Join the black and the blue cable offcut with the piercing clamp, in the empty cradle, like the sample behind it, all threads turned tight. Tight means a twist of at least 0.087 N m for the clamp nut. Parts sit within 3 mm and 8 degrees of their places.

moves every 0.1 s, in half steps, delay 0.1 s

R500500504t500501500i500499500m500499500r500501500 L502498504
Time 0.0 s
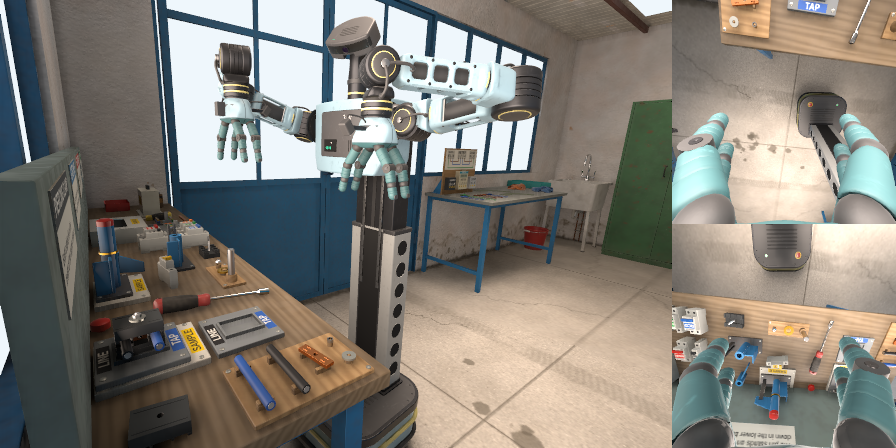C512 R440504461500600500567500426112t519434631i519566631m481566631r481434631e421459535 L518516415500600500433500574112t519566631i519434631m481434631r481566631e592467433

R495508509t500512500i500488500m500488500r500512500
R486520517
R473540527500502500500t500511500i500489500m500489500r500511500
R457558541500504500500t500502500i500497500m500497500r500503500
R444578553500506500500t500511501i500483501m500483501r500517501
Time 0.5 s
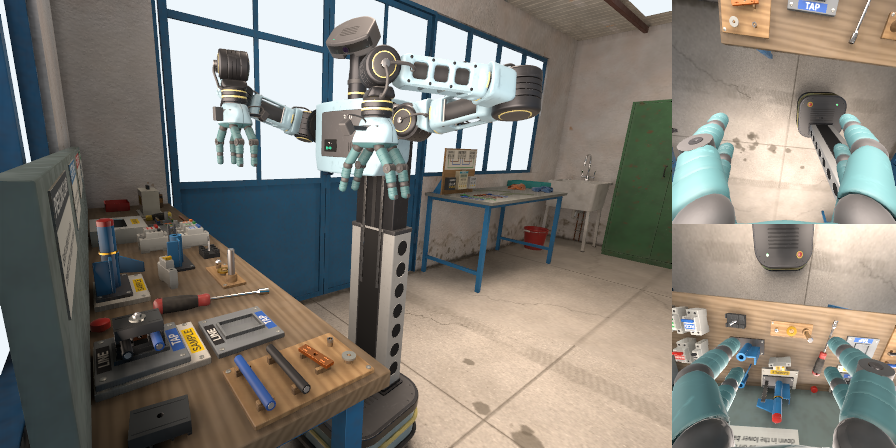C512 R437507463500600500567500425091t519447631i519554632m481554632r481446632e419460537 L518516415500600500433500574112t519566631i519434631m481434631r481566631e592467433

R434594564500506500500t500503500i500495500m500495500r500504500
R428604569500508500500t500512500i500482500m500482500r500518500e456544574
R423612573500510500500t500497499i500505499m500505499r500495499e460546574
R423614573500510500500e467544574
R423614573500510500500
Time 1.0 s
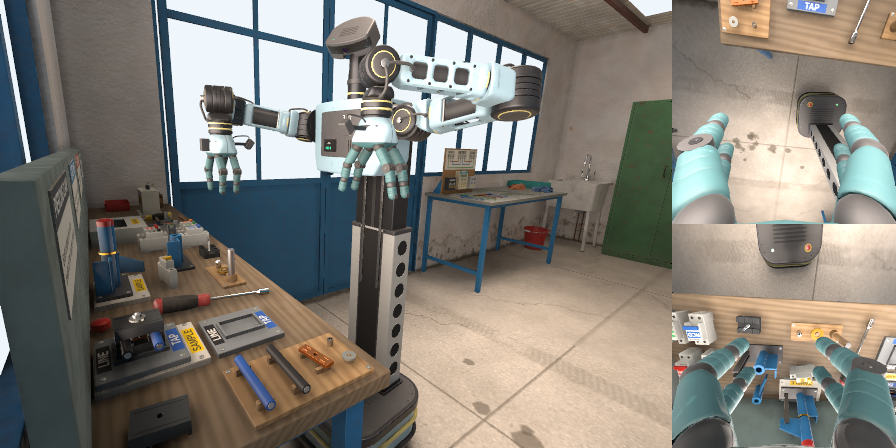C512 R424527475500600500563500422074t519454632i519543632m481543632r481456632e410469549 L518516415500600500433500574112t519566631i519434631m481434631r481566631e592467433

R427612572500508500500
R432610565500508500500
R443602555500506500500
R456590543501506502500
R469576533
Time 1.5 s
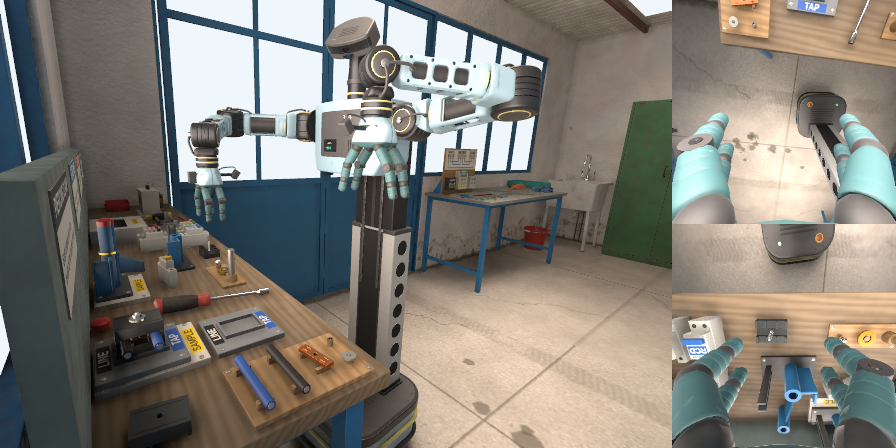C512 R410548487501600500558499419084t519450631i519550631m481550631r481450631e406478562 L518516415500600500433500574112t519566631i519434631m481434631r481566631e593468432

R481562521
R490544513
R496528506
R499516503
hold
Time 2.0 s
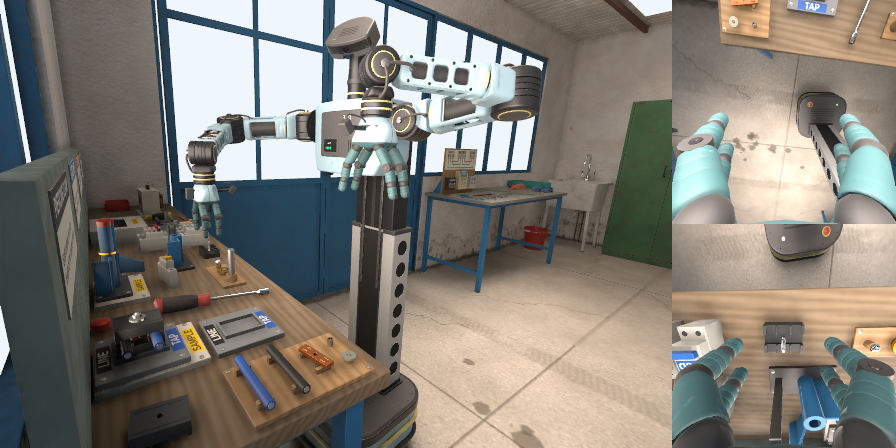C512 R406559490500600500557500418084t519450631i519550631m481550631r481450631e406483564 L518516415500600500433500574112t519566631i519434631m481434631r481566631e592467433

R502504504
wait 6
R502498504
hold
hold
hold
R499516503t500505500i500496500m500496500r500504500
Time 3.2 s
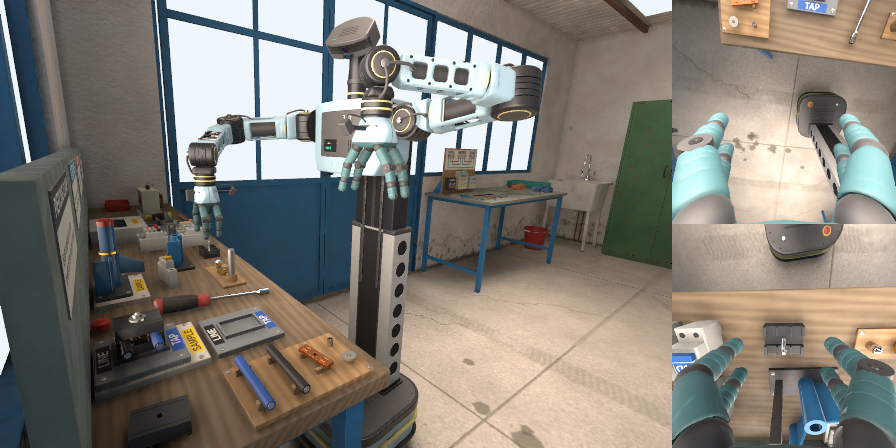C512 R407559490500600500557500418084t519450631i519550631m481550631r481450631e406484564 L518516415500600500433500574112t519566631i519434631m481434631r481566631e592467433

R500534504497502499500e501508493
R502554504t500505500
R502562504t500505500i500496500m500496500r500504500
R501558502t500505500i500496500m500496500r500504500
R501548502t500505500i500496500m500496500r500504500
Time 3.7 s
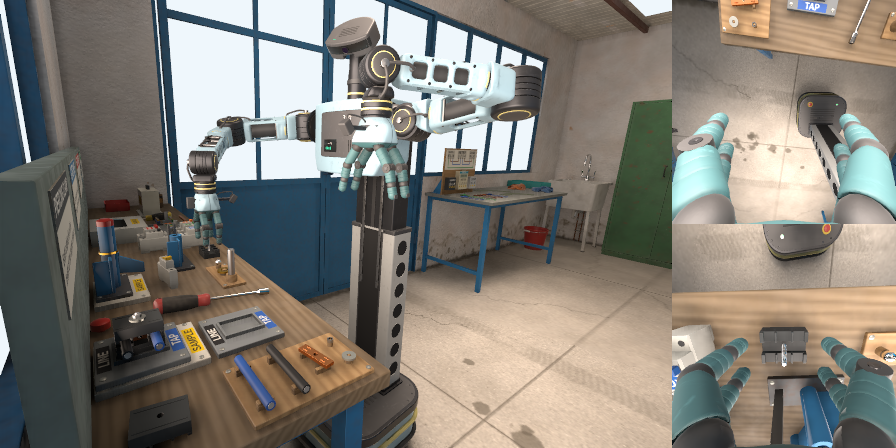C512 R407566490500600499556499417074t519456631i519546631m481546631r481454631e406486563 L518516415500600500433500574112t519566631i519434631m481434631r481566631e592467433

R501534502t500505500i500496500m500496500r500504500
R501522502t500505500i500496500m500496500r500504500
Rt500505500i500496500m500496500r500504500
Rt500505500i500496500m500496500r500504500
Rt500505500i500496500m500496500r500504500
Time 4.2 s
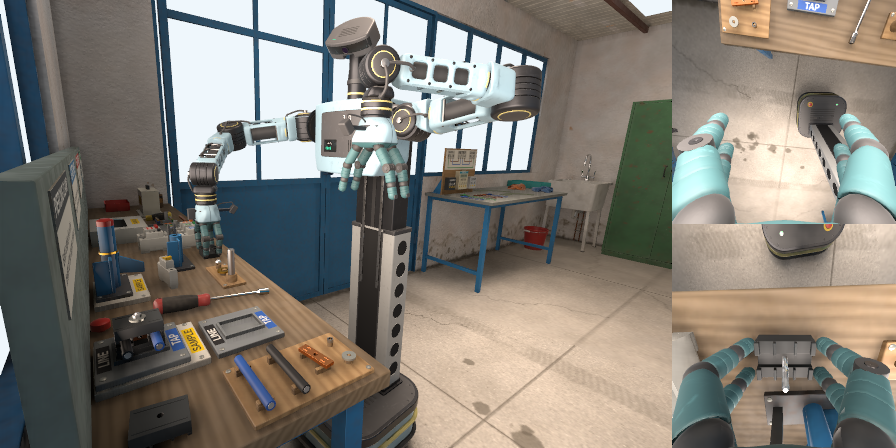C512 R407573490500600499556499417061t519463631i519541631m481541631r481459631e407489562 L518516415500600500433500574112t519566631i519434631m481434631r481566631e592467433

Rt500499500i500501500m500496500r500504500
Rt500499500m500501500r500505500
Rr500505500
R500496504t500503500i500496500m500496500r500504500
R500484504t500508499i500489499m500488499r500510499
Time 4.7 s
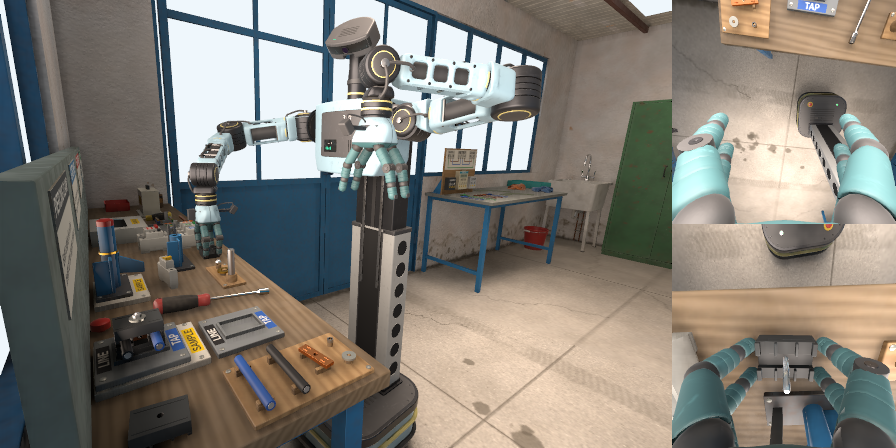C512 R407573490500600499556499417061t519464631i519541631m481540631r481464632e407489562 L518516415500600500433500574112t519566631i519434631m481434631r481566631e592467433

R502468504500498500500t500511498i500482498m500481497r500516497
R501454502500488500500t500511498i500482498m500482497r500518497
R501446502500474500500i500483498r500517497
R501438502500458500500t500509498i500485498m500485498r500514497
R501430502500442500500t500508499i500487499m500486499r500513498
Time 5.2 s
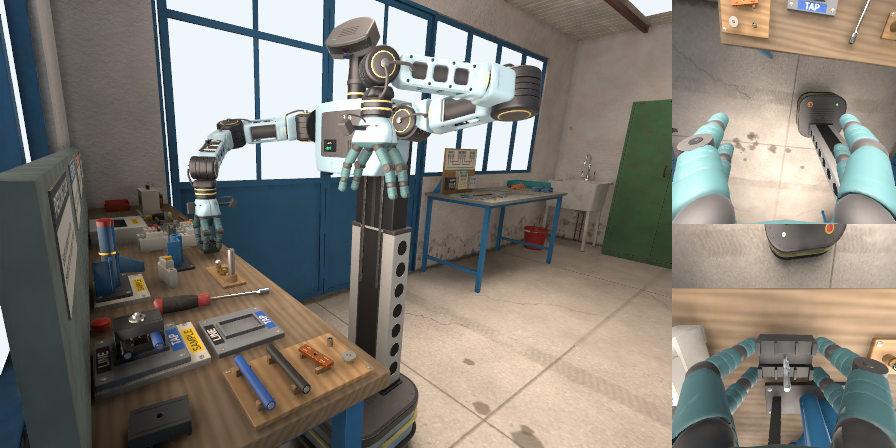C512 R407568490500600499561499420057t519466631i519539631m481538631r481465631e406487563 L518516415500600500433500574112t519566631i519434631m481434631r481566631e592467433

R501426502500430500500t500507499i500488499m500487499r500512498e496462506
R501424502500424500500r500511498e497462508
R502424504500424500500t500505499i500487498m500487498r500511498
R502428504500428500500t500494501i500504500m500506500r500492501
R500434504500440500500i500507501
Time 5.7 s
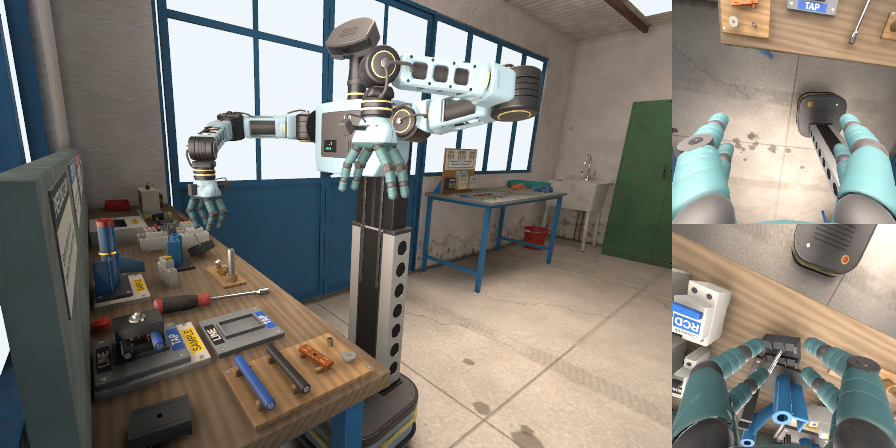C512 R407554490500600499589499454039t519473630i519528630m481526630r481476629e405480566 L518516415500600500433500574112t519566631i519434631m481434631r481566631e592468433

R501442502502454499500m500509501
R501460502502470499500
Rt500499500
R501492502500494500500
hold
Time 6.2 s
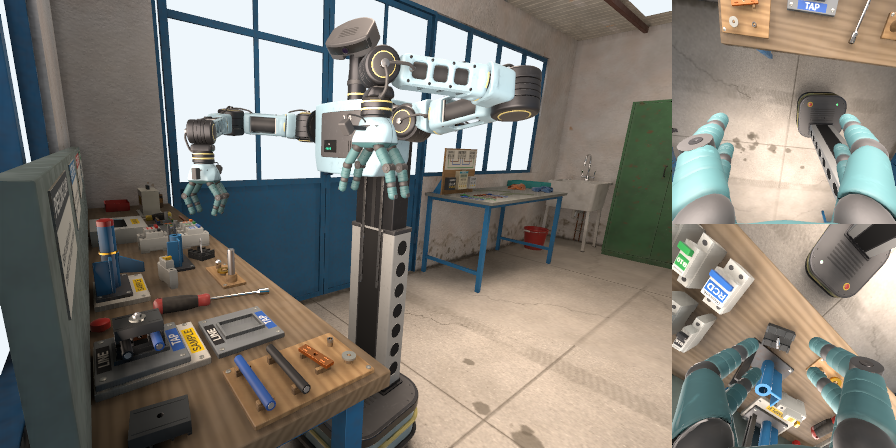C512 R407544490501600500599499483052t519466631i519534631m481534631r481466631e405477567 L518516415500600500433500574112t519566631i519434631m481434631r481566631e592468433

hold
R495488493500504500500t500494500i500506500m500506500r500494500
R488482483500508500500t500484500i500516500m500516500r500483500
R482502473500522500500
R481534471501538502500t500490500r500489500
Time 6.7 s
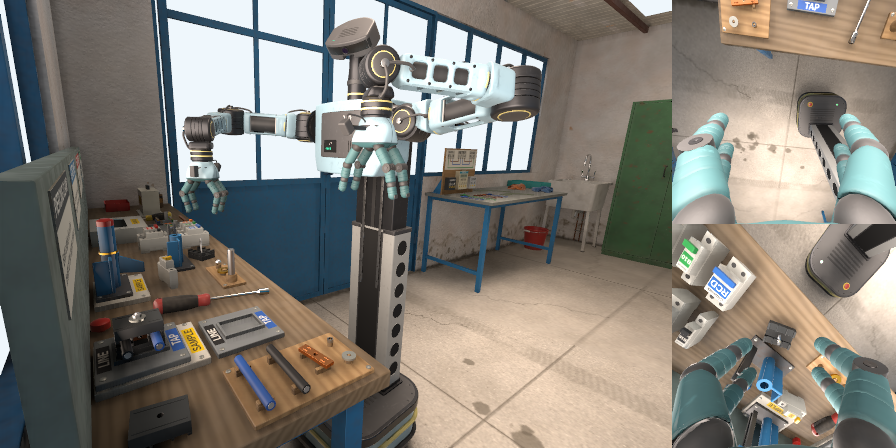C512 R406542489501600500598499482071t519456631i519543632m481543631r481457631e405476566 L518516415500600500433500574112t519566631i519434631m481434631r481566631e592468433

R484566479501550502500
R490580487499552503500e505530472
R494576496498544501500
R497560499498530501500i500501500m500501500
R501542502
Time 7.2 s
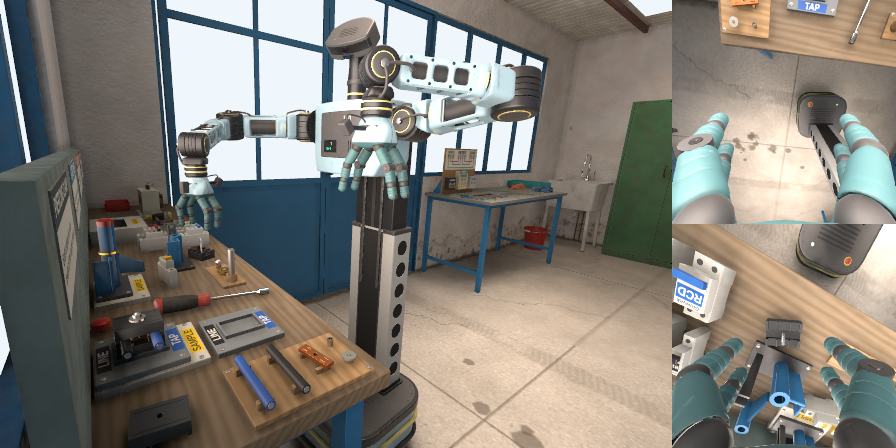C512 R403554485500600500588500453084t519450631i519550631m481550631r481450631e406481560 L518516415500600500433500574112t519566631i519434631m481434631r481566631e592468433

R501524502
R501514502
hold
hold
hold
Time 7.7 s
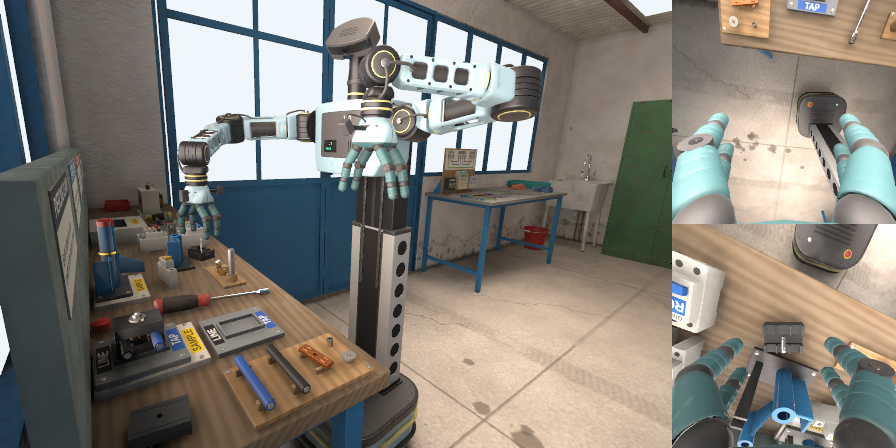C512 R403559485500600500586500449085t519450631i519550631m481550631r481450631e407483559 L518516415500600500433500574112t519566631i519434631m481434631r481566631e592468433

hold
R502516504500502500500t500505500i500496500m500495500r500504500
R502536504
R502556504t500505500i500496500m500495500r500504500
R500568504498502501500t500505500i500496500m500495500r500504500
R500564504t500505500i500496500m500495500r500505500
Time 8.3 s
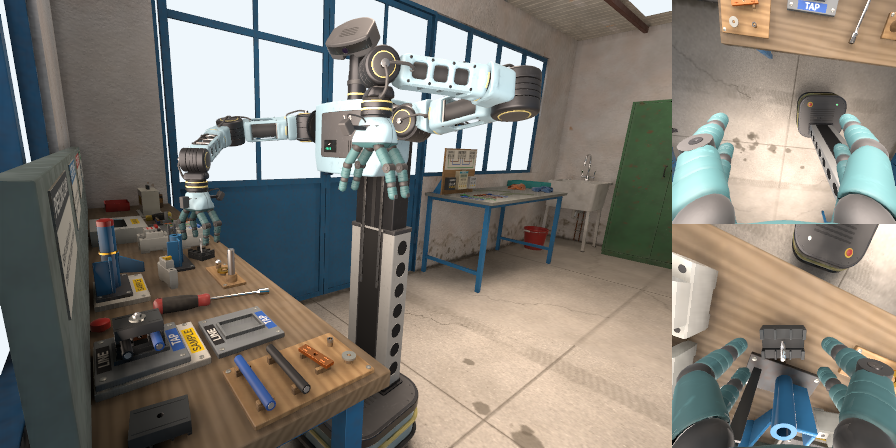C512 R403565485500600500586500449076t519455631i519547631m481546631r481453631e407485558 L518516415500600500433500574112t519566631i519434631m481434631r481566631e592468433

R502552504498502501500t500505500i500495500m500495500
R501534502t500505500i500495500m500495500r500505500
R502520504t500505500i500495500m500495500r500505500
R501510502t500505500i500495500m500495500r500505500
Rt500505500i500495500m500495500r500505500
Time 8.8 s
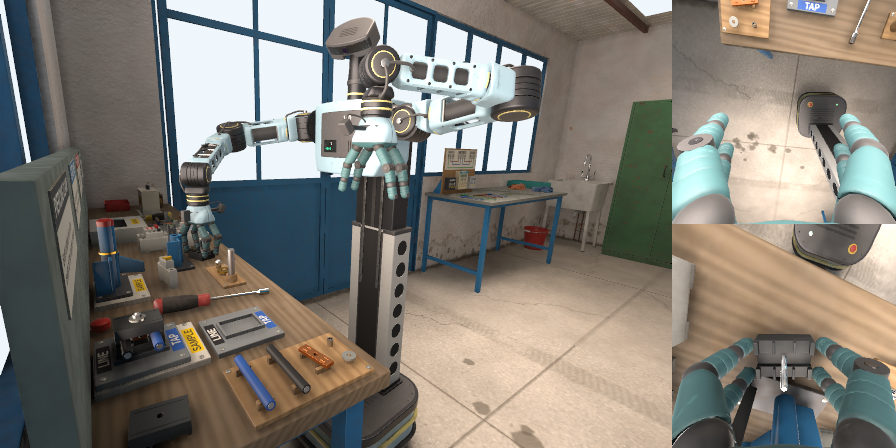C512 R403573485500600500585500448062t519462631i519540631m481539631r481460631e408490557 L518516415500600500433500574112t519566631i519434631m481434631r481566631e592468433

Rt500501500i500495500m500495500r500505500
Ri500499500m500499500r500501500
Rt500505499i500493499m500492499r500507499
Rt500510498i500486498m500486498r500514498
Rt500513498i500482497m500482497r500518497
hold
Rt500511499
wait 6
R500486504e498486496
R502468504e496478502
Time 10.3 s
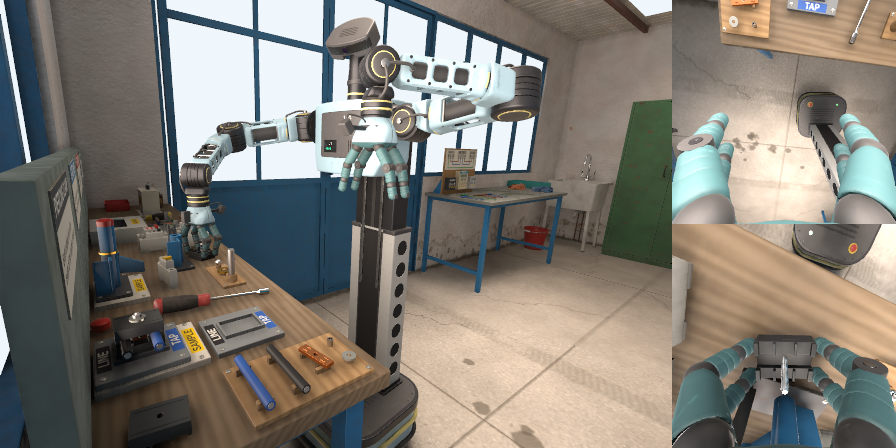C512 R403573485500600499585500448057t519465631i519538631m481536631r481463631e408490557 L518516415500600500433500574112t519566631i519434631m481434631r481566631e592468433

R502444505500494500500
R508426508500486500500
R515410513500472500500
R521402517500460500500
R524400520500452500500
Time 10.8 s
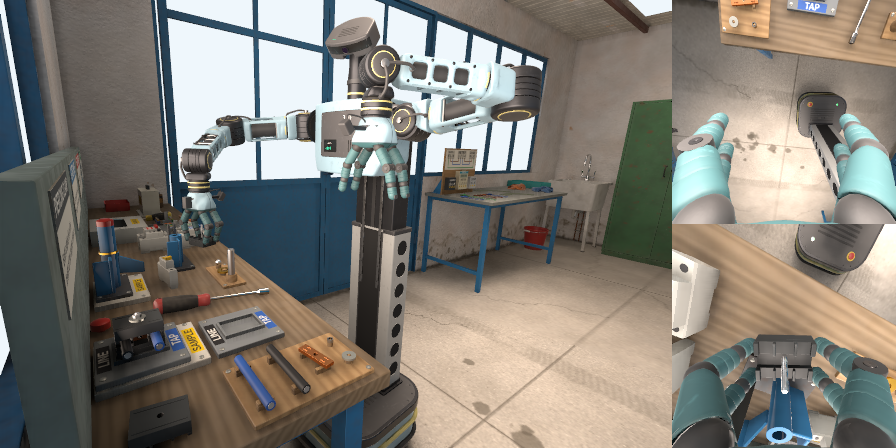C512 R404561486500600499589500455057t519465631i519538631m481536631r481463631e407485559 L518516415500600500433500574112t519566631i519434631m481434631r481566631e592468433

R527406521502452499500
R523420518502460499500
R520436515502470499500e499470512
R513456510
R508476508500490500500
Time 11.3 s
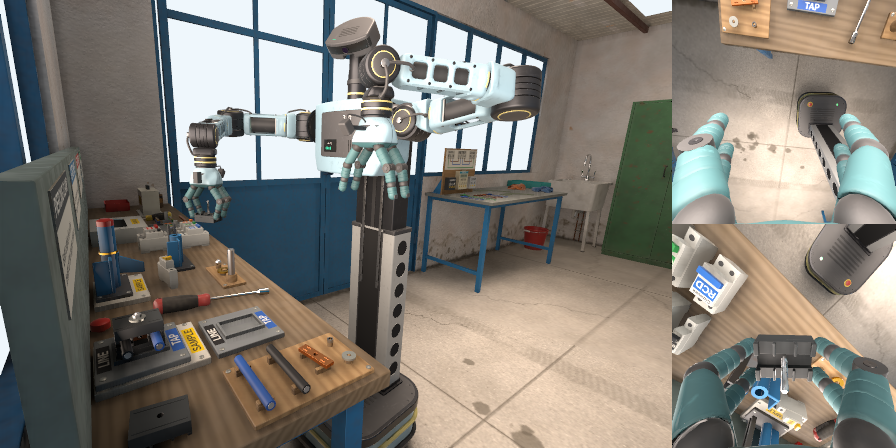C512 R409545489500600499598500481057t519465631i519538631m481536631r481463631e405478565 L518516415500600500433500574112t519566631i519434631m481434631r481566631e592467433

hold
hold
hold
hold
B501500503
B506502510
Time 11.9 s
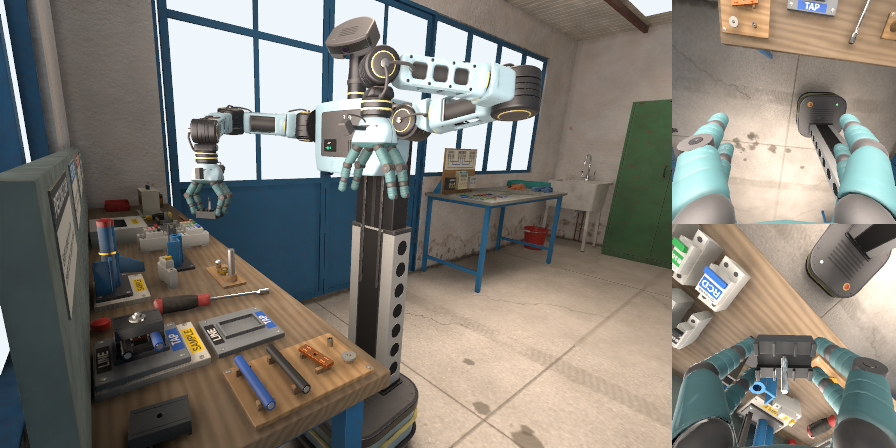C512 R409544489500600499599500484057t519465631i519538631m481536631r481463631e405476566 L518516415500600500433500574112t519566631i519434631m481434631r481566631e592467432

B513504522
B519506534
B525508545
B531511554
B535513562
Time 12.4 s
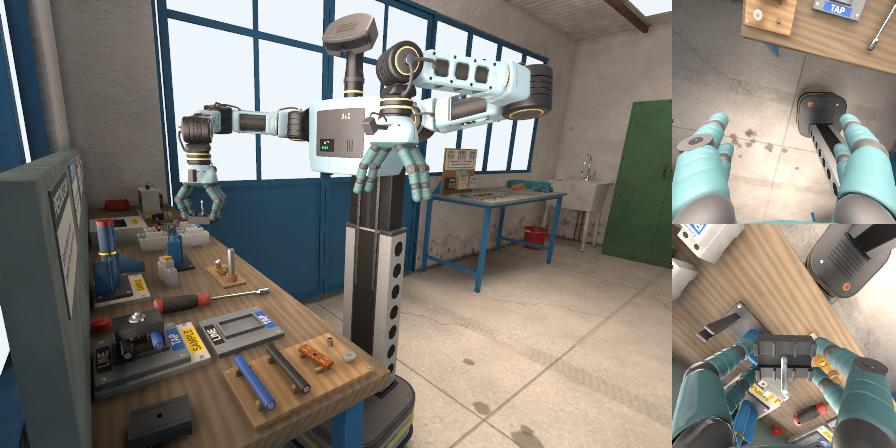C512 R411544468500600499600500495057t519465631i519538631m481536631r481463631e400476547 L528516406500600500425500566112t519566631i519434631m481434631r481566631e599467432

B538514569
B541515574
B543516578
B544516579
B544516579
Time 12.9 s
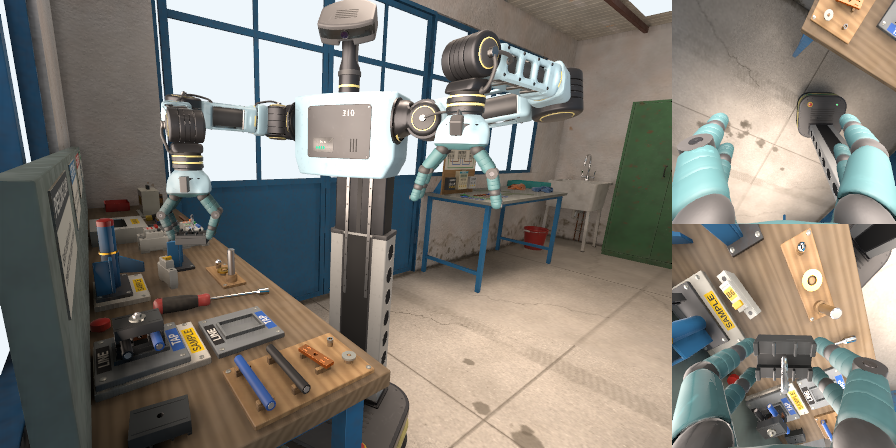C512 R426544419500600499598500522057t519465631i519538631m481536631r481463631e394476494 L555516391500600500410500544112t519566631i519434631m481434631r481566631e616467435

B543516577
B540515573
B537514567
B533512560
B529510552
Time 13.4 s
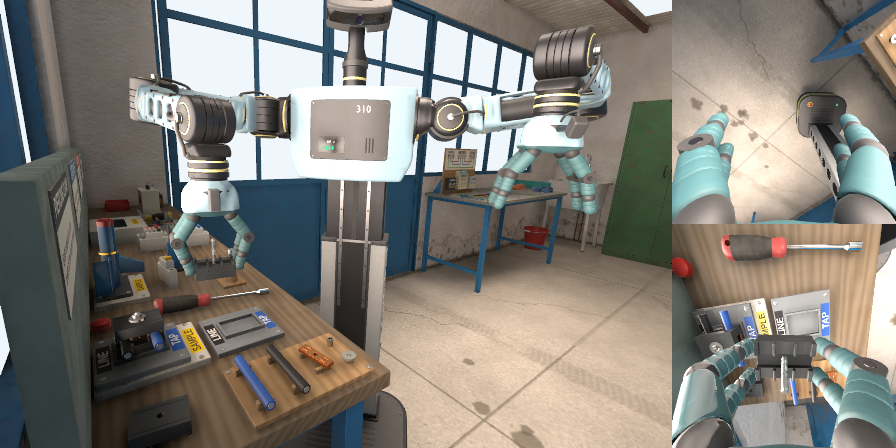C512 R454544376500600500588500547057t519465631i519538631m481536631r481463631e403476438 L586516383500600500402500518112t519566631i519434631m481434631r481566631e632468442

B524508542
B518506531
B511503520
hold
hold
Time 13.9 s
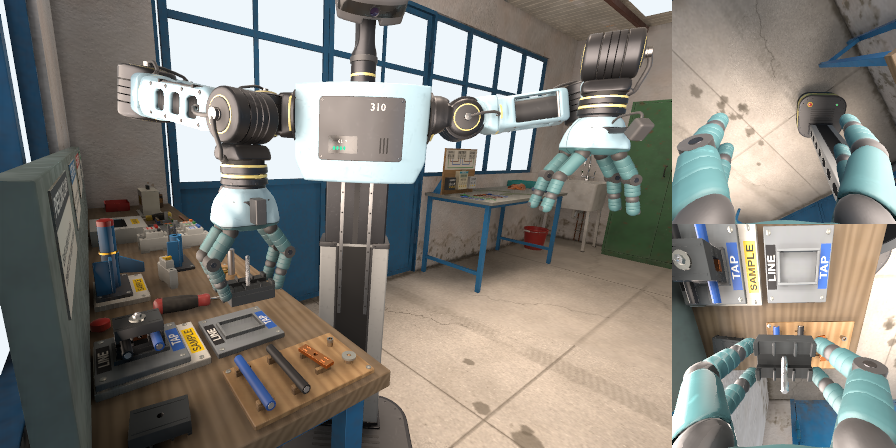C512 R470544359500600500581500558057t519465631i519538631m481536631r481463631e413476411 L600516382500600500400500506112t519566631i519434631m481434631r481566631e640468448

hold
hold
hold
hold
hold
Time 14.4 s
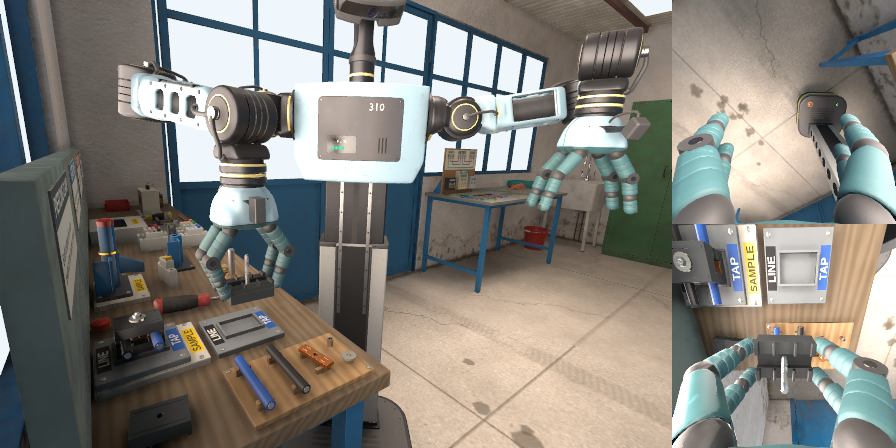C512 R469544359500600499582500558057t519465631i519538631m481536631r481463631e413476411 L600516383500600500400500506112t519566631i519434631m481434631r481566631e640467448

hold
hold
R492506517
R486516532496500500500
R476532559494498501500
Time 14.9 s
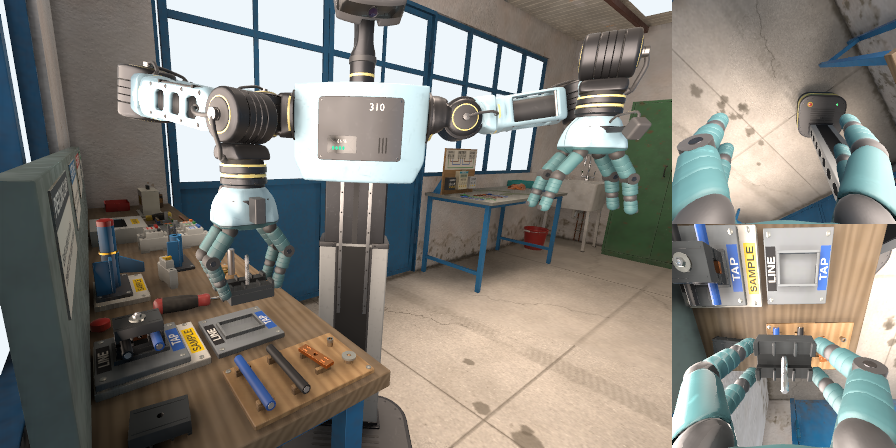C512 R469544360500600499582500558057t519465631i519538631m481536631r481463631e413476411 L600516383500600500400500506112t519566631i519434631m481434631r481566631e640467448

R467544580489496500500
R460558598486496502500
R459568605483496501500
R464570597485496500500
R470570581487496499500
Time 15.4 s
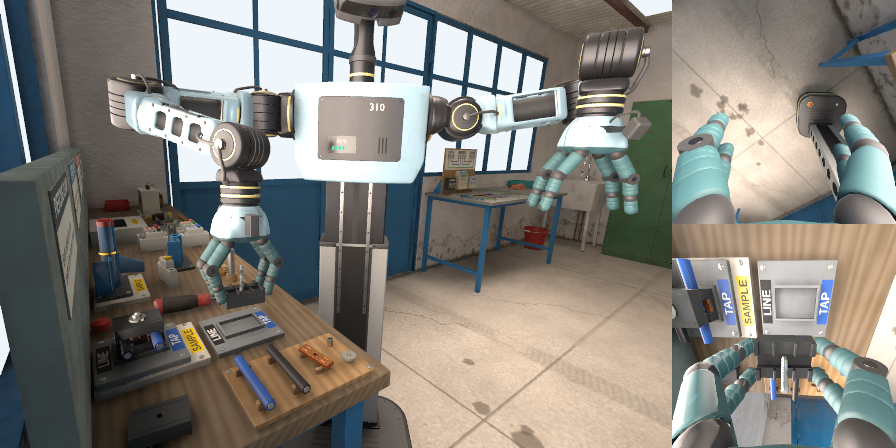C512 R462554376499600490580506559057t519465631i519538631m481536631r481463631e402479421 L599516383500600500400500506112t519566631i519434631m481434631r481566631e640467448

R479562557
R487552536496498500500e490514517
R494536520
R498522510
R498512505
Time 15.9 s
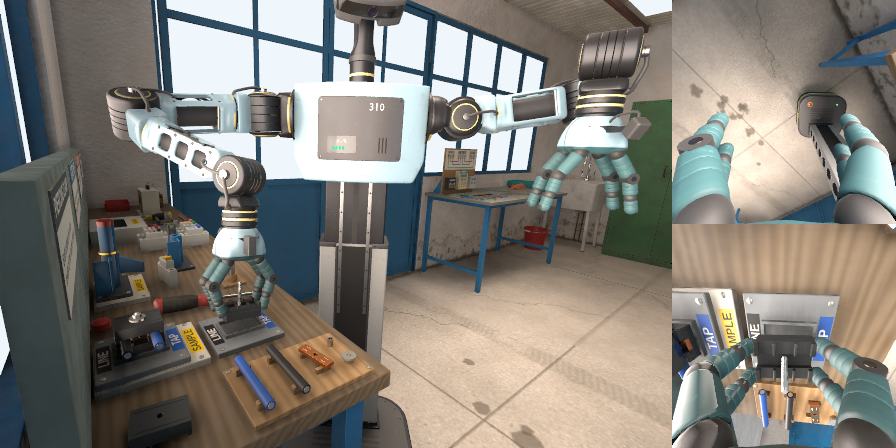C512 R459565385500599485579509560057t519465631i519538631m481536631r481463631e397483429 L600516383500600500400500506112t519566631i519434631m481434631r481566631e640467448

R499506503
hold
hold
hold
R499502503
R499506503
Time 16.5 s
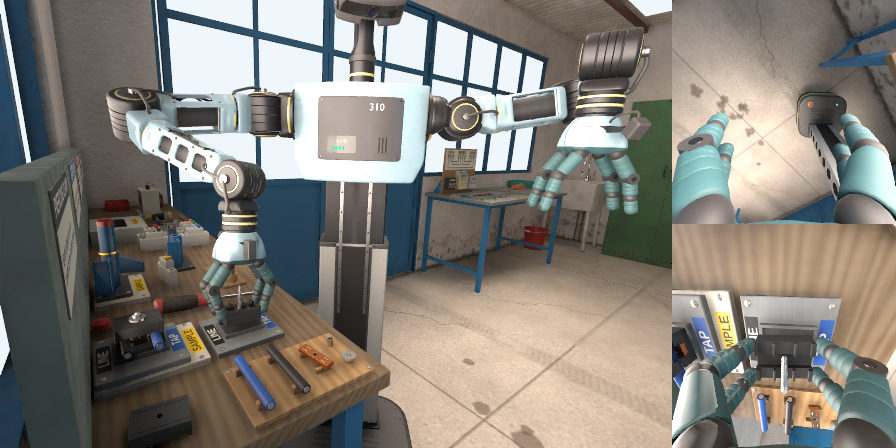C512 R459567385500599485579509560057t519465631i519538631m481536631r481463631e397484429 L600516383500600500400500506112t519566631i519434631m481434631r481566631e640467448

R499512503501500502500
R500514504
R501510508
R502506514
hold
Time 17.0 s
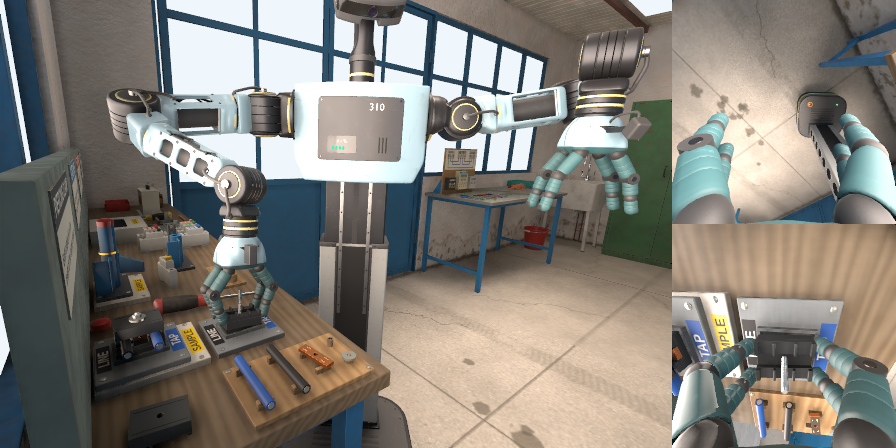C512 R459569385499599486579509560057t519465631i519538631m481536631r481463631e398485428 L600516383500600500400500506112t519566631i519434631m481434631r481566631e640467448

R500504511
R500506504506500499500
R500508500515500500500
R500510496523500498500
R499510494526500500500
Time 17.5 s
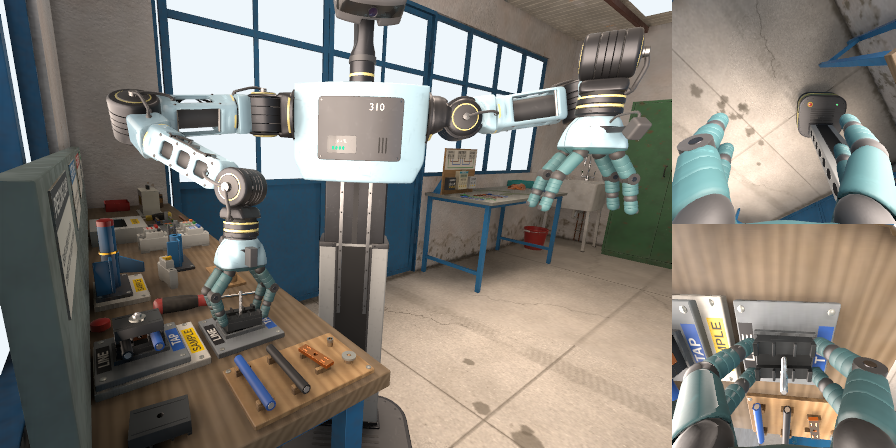C512 R459570386499599490579507560057t519464631i519537631m481536631r481463631e398485428 L600516383500600500400500506112t519566631i519434631m481434631r481566631e640467448

hold
R499502498511500500500
hold
hold
hold
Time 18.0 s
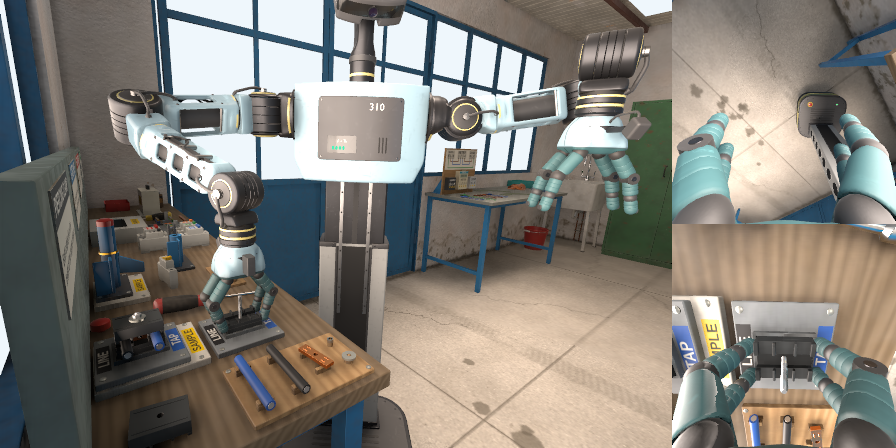C512 R459571385499600500579500561057t519465631i519537631m481536631r481463631e401485424 L600516383500600500400500506112t519566631i519434631m481434631r481566631e640467448

hold
R499502503t500506499i500492499m500491499r500508499
Rt500501500i500501500m500501500r500501500
R499502503t500498500i500502500m500502500r500498500
R499498503t500496500i500504500m500504500r500496500
R501482502500502500500t500489500i500510500m500510500r500490500
R505462498503508501500t500478500i500521500m500521500r500478500
R516444491505520502500i500517500r500482500
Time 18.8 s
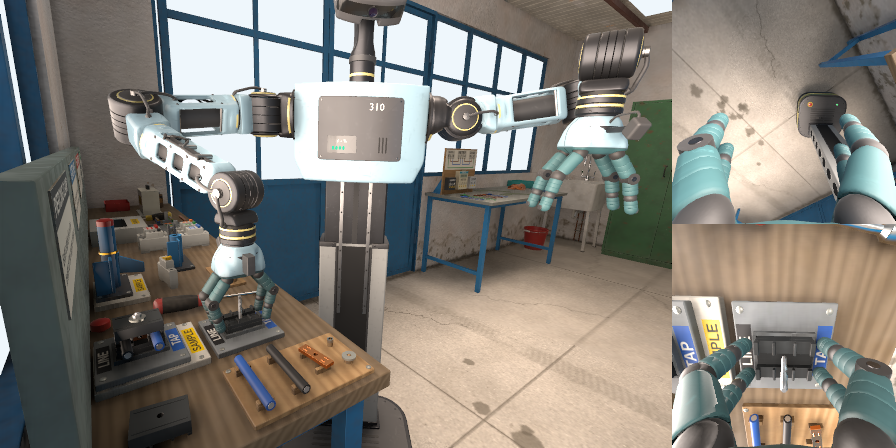C512 R459570385499600500580500560072t519456631i519545631m481543631r481456631e401485424 L600516383500600500400500506112t519566631i519434631m481434631r481566631e640467448

R527434486509536505500t500489500m500512500
R544436476511552506500e538480453
R556444469514564507500e554480439
R565458463518572505500
R568470461519574505500
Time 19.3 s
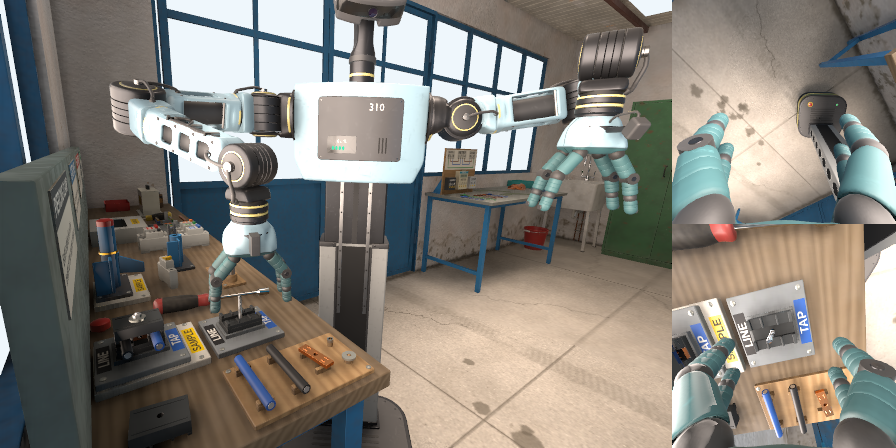C512 R466559381497600508594500535102t519441631i519559631m481559631r481441631e405482418 L600516383500600500400500506112t519566631i519434631m481434631r481566631e640467448

R571482462518576501500
R569490463518576501500
R569498463519576498500
R568502461518576496500
R570508461516576493500e556522469
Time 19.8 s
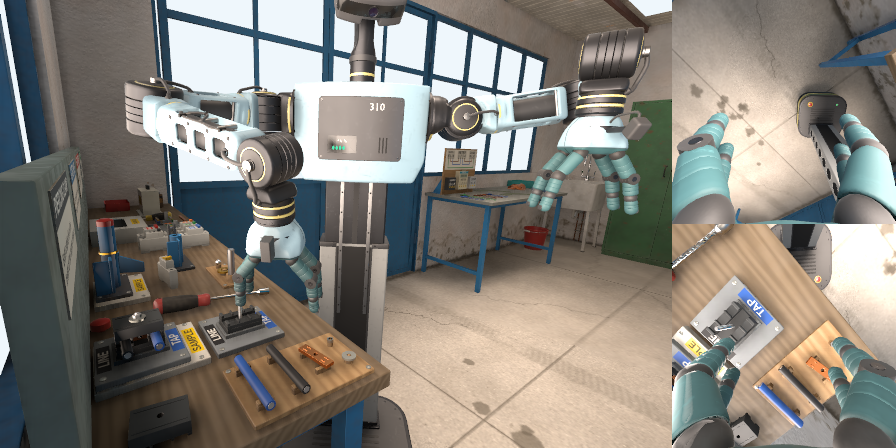C512 R480556374503598521599501484102t519441631i519559631m481559631r481441631e418483408 L600516383500600500400500506112t519566631i519434631m481434631r481566631e640467448

R572514460516576491500e552524475
R568526461513572490500e549526478
R562538466513564490500
R545544474508548492500
R529546485506532493500
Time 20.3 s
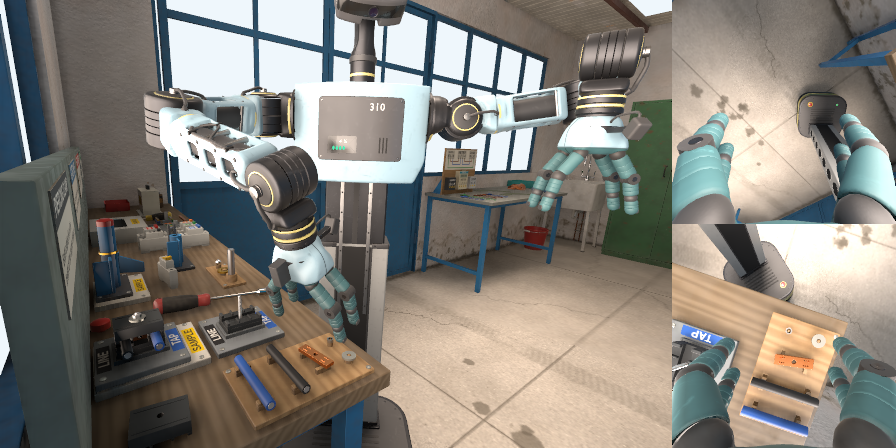C512 R494560366520594527580501440102t519441631i519559631m481559631r481441631e428488403 L600516383500600500400500506112t519566631i519434631m481434631r481566631e640467448

R512536493500518496500
R504524498
R498512501
R499508503
hold
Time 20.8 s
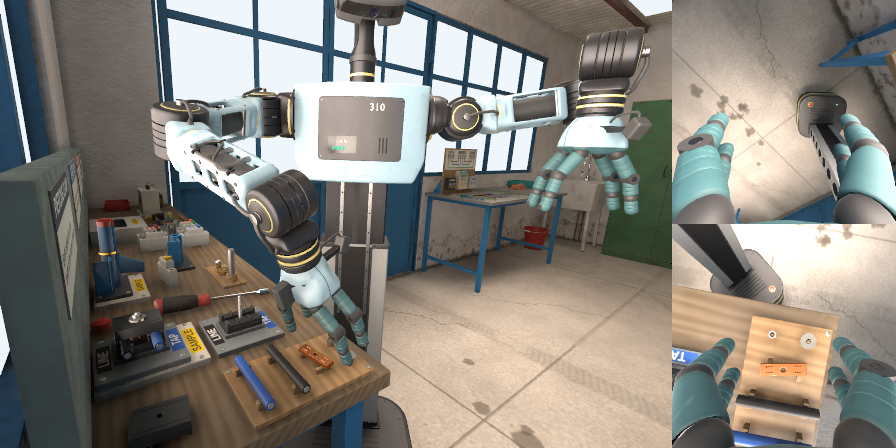C512 R497566364525593526573500431102t519441631i519559631m481559631r481441631e431492402 L600516383500600500400500506112t519566631i519434631m481434631r481566631e640467448

R499502503500500500500
hold
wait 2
R496508502t500511500i500488500m500488500r500512500
R494518501
R496524500t500511500i500488500m500489500r500512500
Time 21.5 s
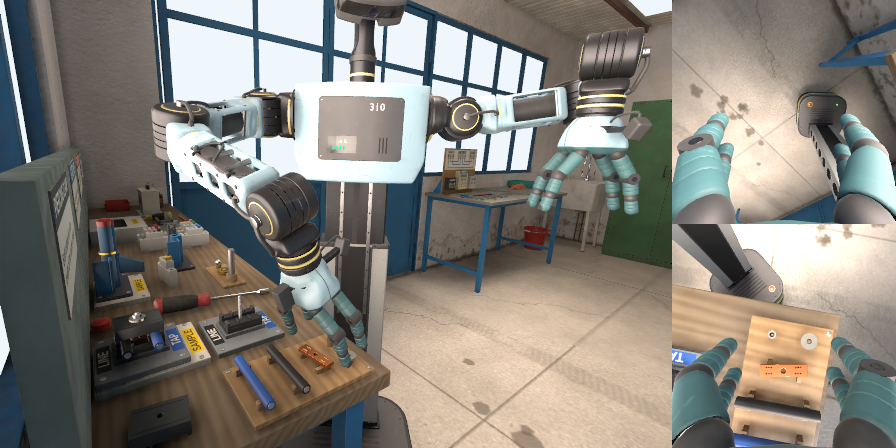C512 R497567364525593526573500431091t519447632i519554631m481554631r481446631e431493402 L600516383500600500400500506112t519566631i519434631m481434631r481566631e640467448

R496524500t500511500i500488500m500489500r500512500
R498520501t500511500i500488500m500488500r500512500
R499514503t500511500i500488500m500489500r500512500
Rt500501500i500497500m500497500r500503500
R499502503t500506499i500490499m500490499r500510499
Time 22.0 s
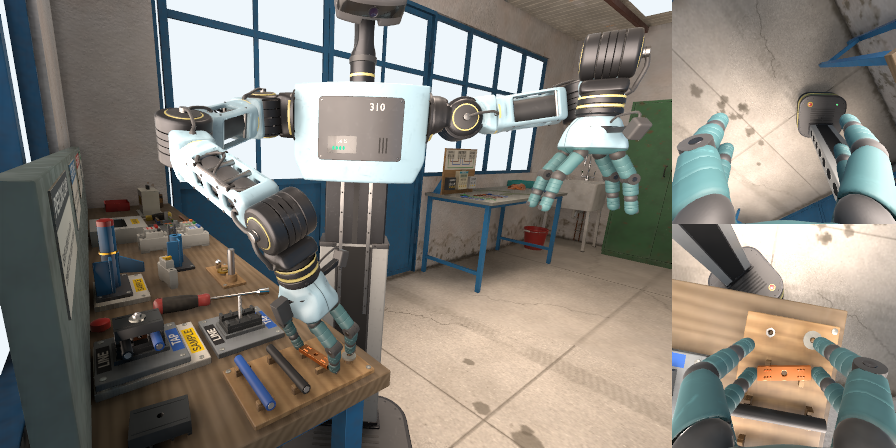C512 R497571364525593526573500431058t519463631i519537631m481538631r481462631e432495403 L600516383500600500400500506112t519566631i519434631m481434631r481566631e640467448

Rt500510498i500484497m500483497r500517497
Rt500513497i500480496m500479496r500522496
Rt500508499i500487498m500481497r500519497
Rt500495501i500510502m500496500r500503500
R497496503t500497502i500505503m500498500r500502500
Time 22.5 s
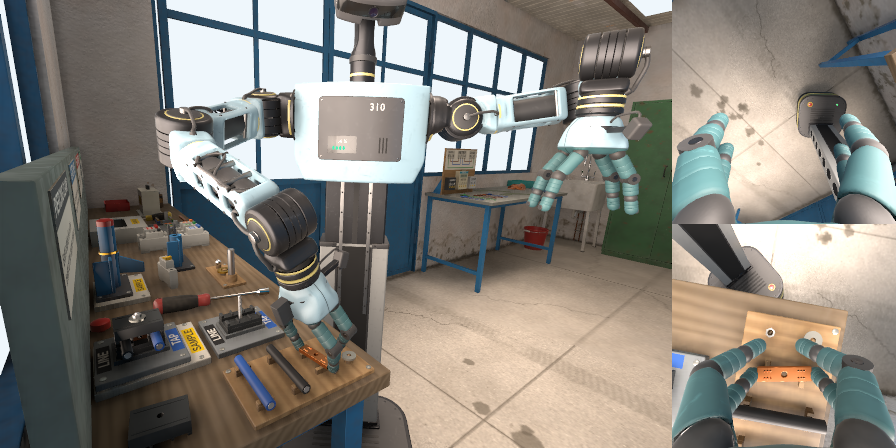C512 R497571364525593526573500431029t519474629i519519628m481537631r481464631e433495403 L600516383500600500400500506112t519566631i519434631m481434631r481566631e640467448

R495480504500498500500t500497501i500509502m500492500r500508500
R493462505500492500500m500490500r500510500
R484442509500476500500m500488500r500512500
R471430519500458500500m500487499r500513499e484462498
R455430531500440500500m500486499r500514499e477458502
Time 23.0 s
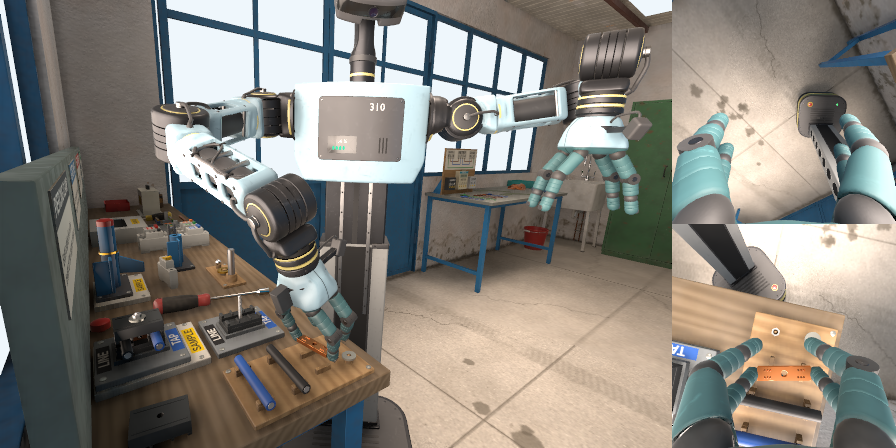C512 R495566365523593527577500436043t519470631i519529631m481537632r481463632e431493403 L600516383500600500400500506112t519566631i519434631m481434631r481566631e640467448

R437436541500424500500m500485498r500515498
R425452548500416500500m500483498r500516498
R420466551503410501500m500482497r500517497
R418482553503408501500m500481497r500518497
R417490554503408501500m500480496r500520496e464480518
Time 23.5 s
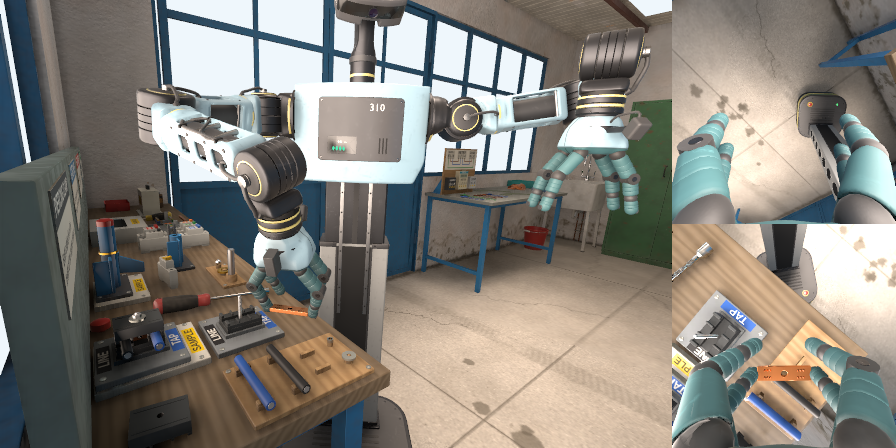C512 R483555373507594534598499482043t519470631i519529631m481536632r481464632e424486404 L600516383500600500400500506112t519566631i519434631m481434631r481566631e640467448

R413496556501408502500m500479496r500521496
R412498558501410502500m500478496r500522496
R412500558501418502500m500477495r500523495
R417504554503428501500m500476495r500524495
R429504547503446501500m500474494r500525494
